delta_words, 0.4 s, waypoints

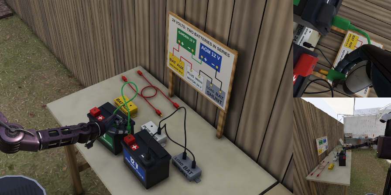R -87 1092 1074, 93 38 -3, 6 -8 99, 12, tips 12 26 104, 20 49 105, 5 51 104, -8 36 47, -18 35 42. Base. Camera 2115, 0 65 76, 100 0 0

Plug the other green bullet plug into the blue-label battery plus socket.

R down 20 away 1 tipaway 1 tipleft 1 close 12t503521492i497487494m499491496r500499501l500500500 B500500500
